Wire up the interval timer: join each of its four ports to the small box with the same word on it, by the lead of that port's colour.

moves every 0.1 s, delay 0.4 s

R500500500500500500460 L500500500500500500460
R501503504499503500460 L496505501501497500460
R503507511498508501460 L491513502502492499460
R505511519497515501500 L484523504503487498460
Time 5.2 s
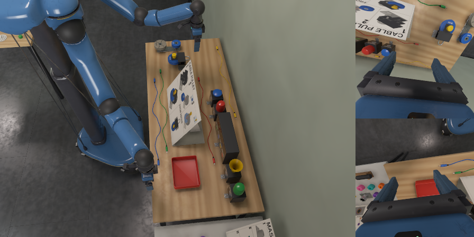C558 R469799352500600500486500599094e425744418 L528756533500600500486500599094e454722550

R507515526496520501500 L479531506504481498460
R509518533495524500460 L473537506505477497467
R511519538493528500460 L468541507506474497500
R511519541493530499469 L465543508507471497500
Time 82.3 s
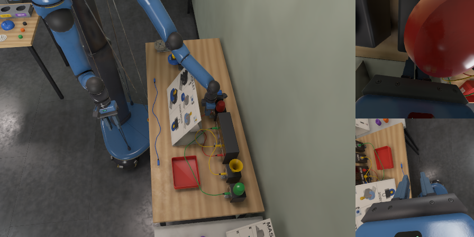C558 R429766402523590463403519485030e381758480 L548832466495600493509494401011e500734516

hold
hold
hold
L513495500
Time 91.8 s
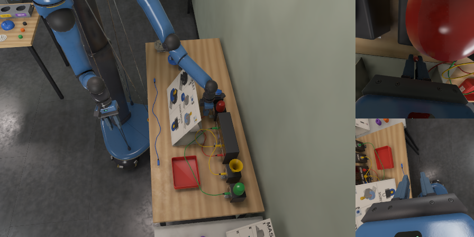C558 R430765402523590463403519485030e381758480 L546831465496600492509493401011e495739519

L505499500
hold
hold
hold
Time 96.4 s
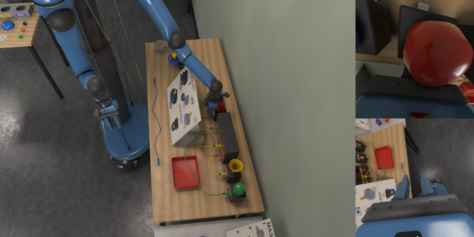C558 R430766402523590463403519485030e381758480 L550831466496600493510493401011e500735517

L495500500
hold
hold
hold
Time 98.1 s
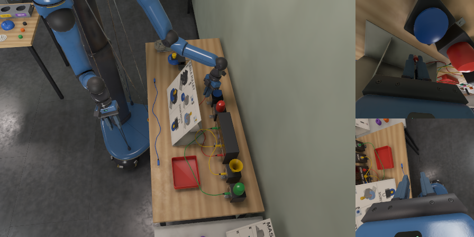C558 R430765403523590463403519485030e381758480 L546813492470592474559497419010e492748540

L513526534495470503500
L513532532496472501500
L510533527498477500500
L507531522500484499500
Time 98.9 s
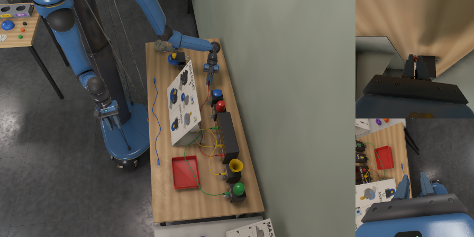C558 R430765403523590463403519485030e381758480 L555832522494582443599500490010e485753557

hold
L499500500
hold
hold
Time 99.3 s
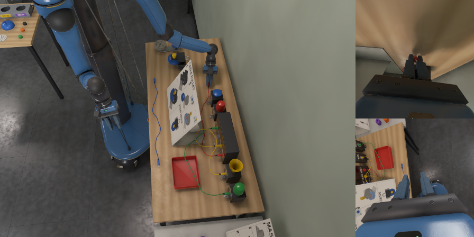C558 R430765402523590463403519485030e381758480 L555836524496582443600500493010e486753557

L499500500
hold
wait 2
L500500500500500500516
hold
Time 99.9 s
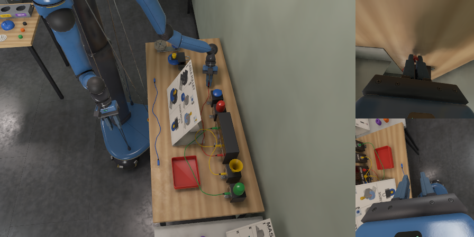C558 R430765403523590463403519485030e381758480 L555836524495582443600500492010e485753557

hold
hold
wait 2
L501495502
L503486505499500500500
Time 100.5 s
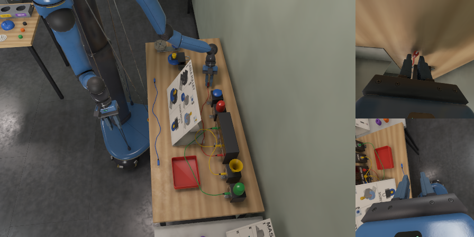C558 R430765402523590463403519485030e381758480 L555836524495582443600500492026e485753557

L505475502498498500500
L506465495497497501500
L506458485495496502519
L505453475494495503500
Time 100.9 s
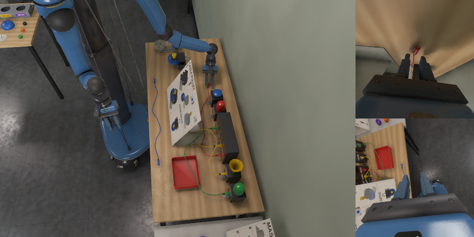C558 R430765402523590463403519485030e381758480 L556832525496582442600500493026e485753558

L502451468494496504500
L498452464493496506500
L493454462493497508500
L489455461494498509500
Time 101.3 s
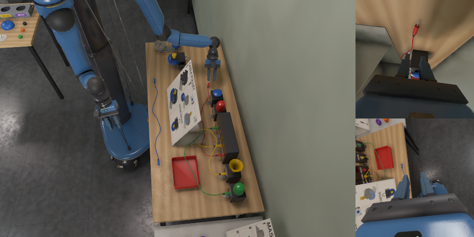C558 R430765403523590463403519485030e381758480 L558815519497578438600502499026e481754557

L484457462496499510500
L479458462497499512500
L474460464499500514500
L470463466502501515500
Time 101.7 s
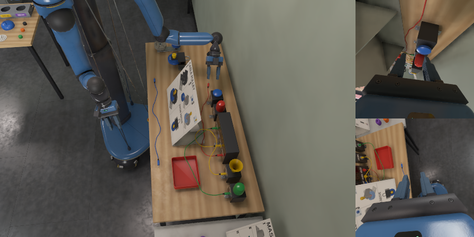C558 R430765402523590463403519485030e381758480 L555795503493572431599513503045e480754554

L469468470504501515500
L470473475506501514500
L474481481507501512500
L479489486506500509500
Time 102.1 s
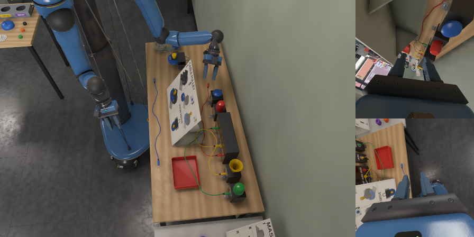C558 R430765402523590463403519485030e381758480 L544778487479569431595532504045e481754550

L487495491503500506500
L494498496
hold
hold
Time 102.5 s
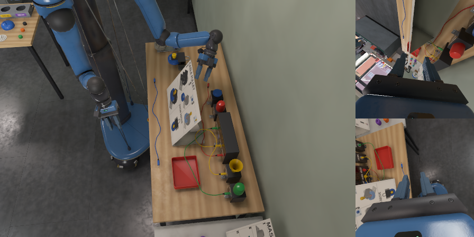C558 R430766402523590463403519485030e381758480 L532769478467571438587548508045e482753545

hold
hold
L500500500
L500500500501500500500
hold
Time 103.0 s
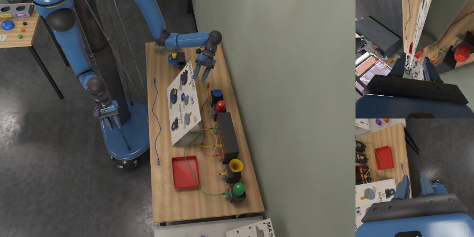C558 R430765403523590463403519485030e381758480 L531769478465571439587549508045e482753545

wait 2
L497507494500500500485
L493514488
L491518485
L491519484499501500500
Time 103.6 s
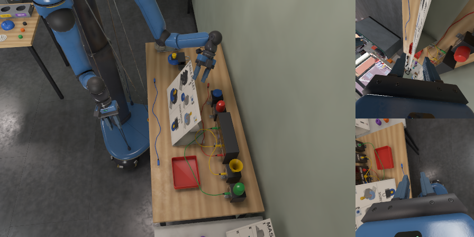C558 R430765402523590463403519485030e381758480 L531769478465571439587549509045e483753544

L492517485
L493514488500500500500
L495510492
L496506495
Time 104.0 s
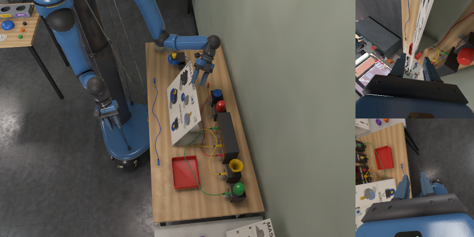C558 R430765403523590463403519485030e381758480 L528775472465571439587549508033e480753544

L499502497
L500500499
L500500500
L500500500500500500470
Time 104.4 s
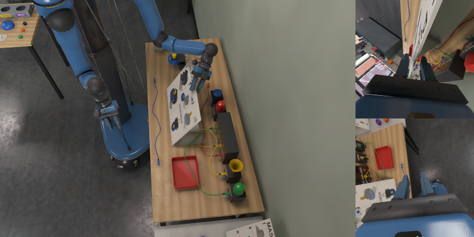C558 R430765402523590463403519485030e381758480 L525781467464571439586550507030e478754543

hold
hold
hold
hold
hold
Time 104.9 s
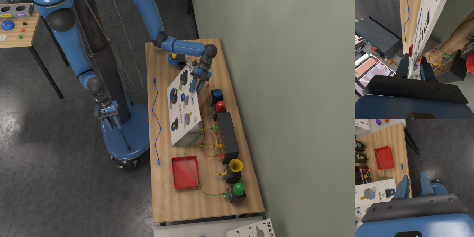C558 R430765402523590463403519485030e381758480 L525781467465571439586550508030e479754543

hold
hold
L498498500
L497496499
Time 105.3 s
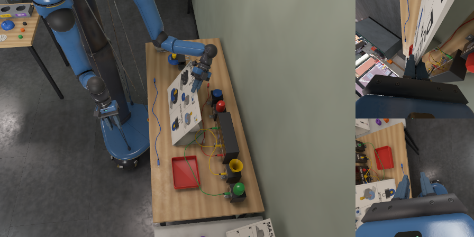C558 R430765403523590463403519485030e381758480 L525781467465571439586550508007e479754543

L494496498
L491496497
L488497497
L487498497
L487499497
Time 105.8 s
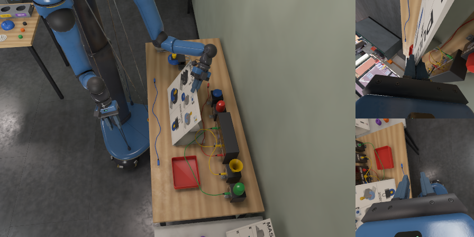C558 R430766402523590463403519485030e381758480 L525780467465571439587549508007e478754543

L489499497
L492501498
L494502498
L496502499
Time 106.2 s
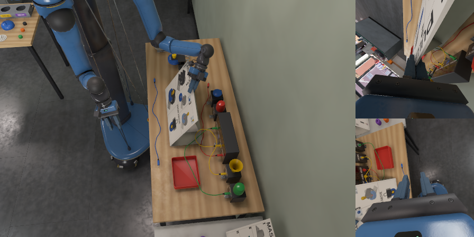C558 R430765402523590463403519485030e381758480 L519780465465571439587549508007e474755544

L498502500500500501500
hold
hold
hold
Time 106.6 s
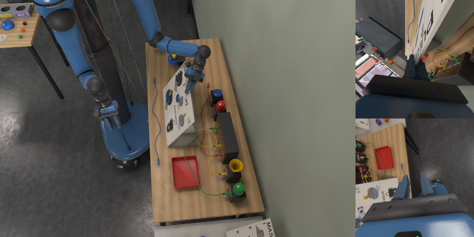C558 R430765402523590463403519485030e381758480 L516780464465571439587549508007e473755545

L499500500500500499516
hold
hold
hold
hold
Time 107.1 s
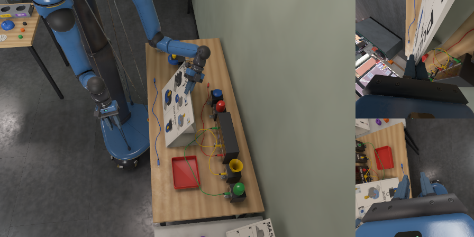C558 R430766402523590463403519485030e381758480 L516781464464571439586550508007e472755545

hold
L503496503
L507488509
L516481516501501497500
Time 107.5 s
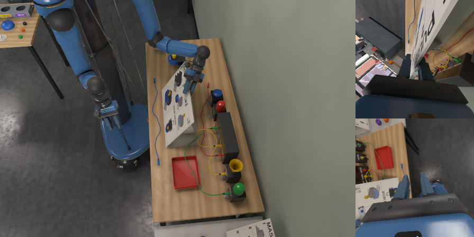C558 R430766402523590463403519485030e381758480 L516781464465571439587549508023e472755545

L526477522503502492500
L536485526506503487500
L545502530511503483500
L547519533514503483500
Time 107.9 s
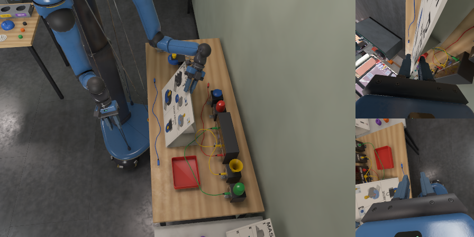C558 R430766402523590463403519485030e381758480 L519776468466572440588548507023e474755545

L543532535516504485500
L536540537517505487500
L530543541517506490500
L524545543517507492500
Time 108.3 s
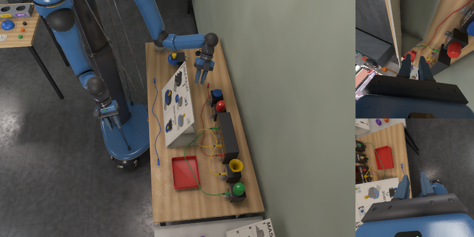C558 R430765403523590463403519485030e381758480 L538776481481586452596526508023e482753543

L518546544518508494500
L513546545518509496500
L509545546518510497500
L505543543516510498500
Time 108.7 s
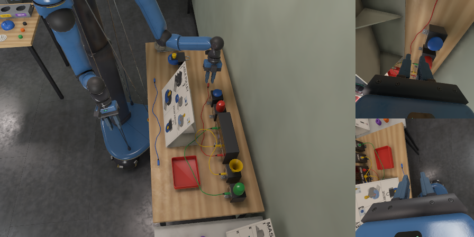C558 R430765402523590463403519485030e381758480 L552794498492597475600509503023e484752544

L501540537513510499500
L499533528509508500500
L497526517506504500500
L498516508503502500500
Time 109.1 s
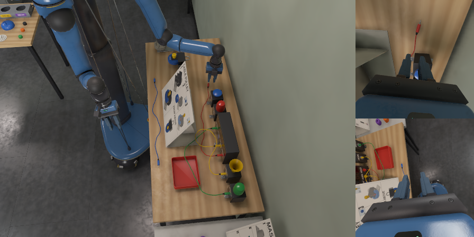C558 R430765402523590463403519485030e381758480 L556814517494600501599506491023e485752545

L499507503
hold
hold
hold
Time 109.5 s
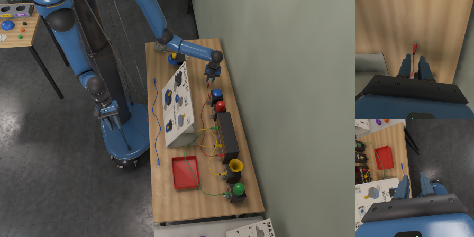C558 R430765403523590463403519485030e381758480 L556825525494599511598507484023e485752546

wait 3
L499507500
L499515501501500500500
L499520502
L499522502
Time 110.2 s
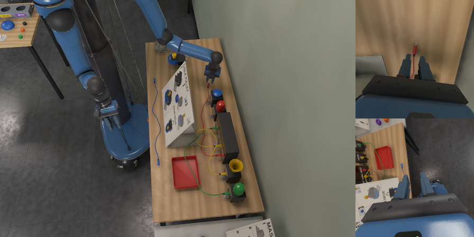C558 R430765403523590463403519485030e381758480 L556826525495599511598507484023e485752546

L498521502500500499500
L498518502
L499513501
L500508501
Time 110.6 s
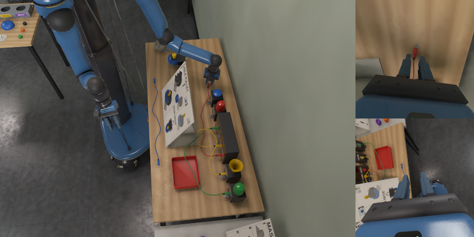C558 R430765402523590463403519485030e381758480 L555834526494599512598508484023e487751545

L500504501
hold
hold
L500501500500500501477
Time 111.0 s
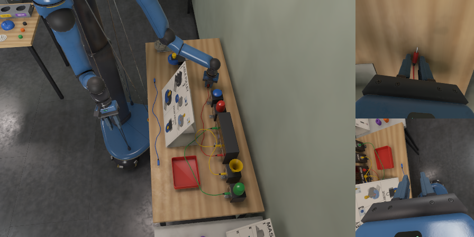C558 R430765402523590463403519485030e381758480 L555840527495599512598507484023e488751545

hold
L500501500500500500500
hold
hold
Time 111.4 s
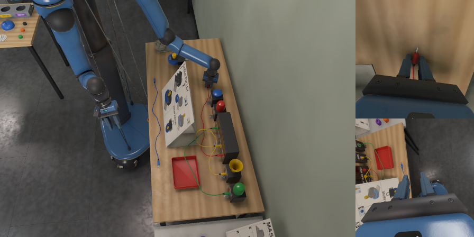C558 R430765402523590463403519485030e381758480 L555840527495599512598507484023e489751545

hold
hold
hold
L499490498500501501500
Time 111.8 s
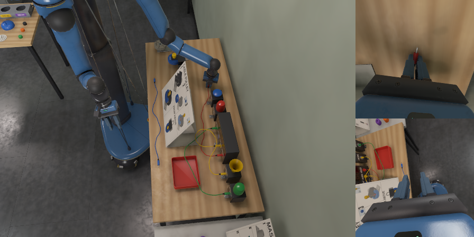C558 R430765403523590463403519485030e381758480 L555840527495599512598506484010e489751545

L499478495501503502500
L500466490501506503500
L497459485501511504500
L493454479500517506500
L490453473500522507500
L490459466499526506500
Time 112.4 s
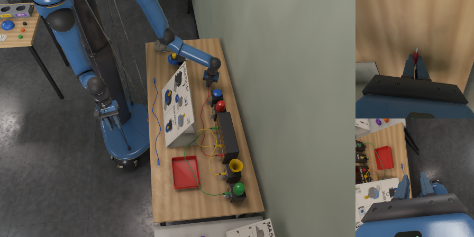C558 R430765403523590463403519485030e381758480 L555832524494599513597509479010e487751545

L492470460498529505500
L495484454496531504500
L498496451494531501500
L499508449493530499500
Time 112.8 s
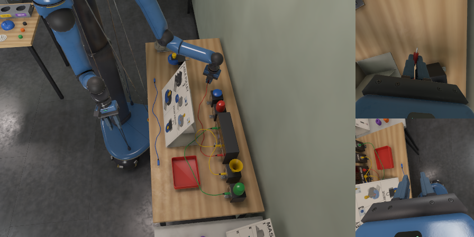C558 R430765403523590463403519485030e381758480 L551814515491598515588515454010e486751541

L500517448492528498500
L500524449492526496500
L499529451492524495500
L497531459492520496500
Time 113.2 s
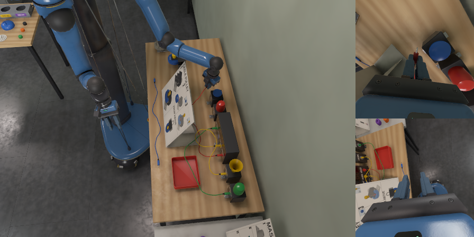C558 R430765402523590463403519485030e381758480 L549809494493599513557514419010e488748532

L497530469493515496500
L498526482495509497500
L498520492497504498500
L499511498499501499500
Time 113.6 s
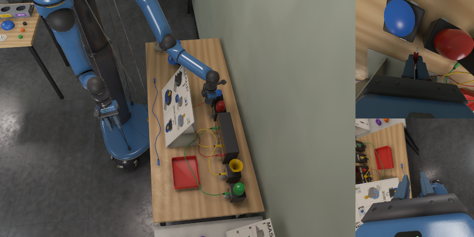C558 R430765402523590463403519485030e381758480 L548820473501600503522503402010e491743523

L500503500
L500500500500500500500
hold
hold
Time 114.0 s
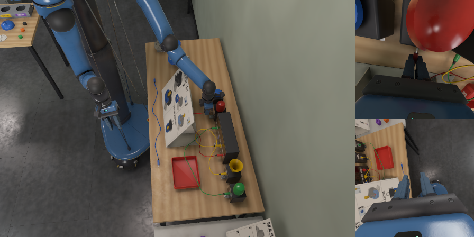C558 R430766402523590463403519485030e381758480 L547831466505600497510497400010e493740519

L503500501
L506499501499500500500
L507499500
L506499501
L506499501
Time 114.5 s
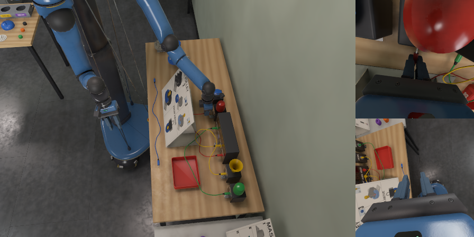C558 R430766402523590463403519485030e381758480 L547831465505600497509497400010e493740519

L506500501
hold
hold
L503500500
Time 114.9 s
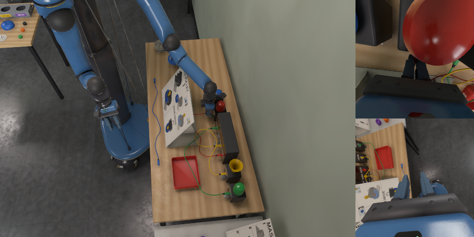C558 R430765402523590463403519485030e381758480 L550831466504600496509496401010e496738518

hold
hold
L504500501
L506500501
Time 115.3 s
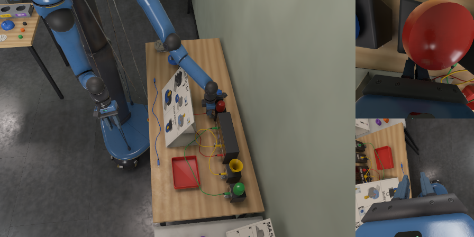C558 R430765402523590463403519485030e381758480 L551831466504600497509496401010e496737517

L508500501500500499500
L509500501500500498500
L511500501
L512500501
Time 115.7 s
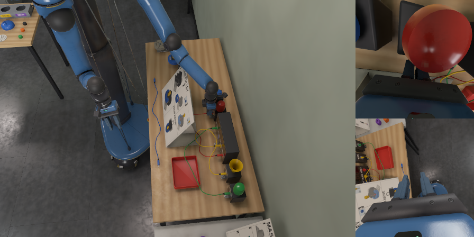C558 R430765403523590463403519485030e381758480 L552831466504600497509496400010e498736517

L512500501500500498500
L510500501
hold
hold
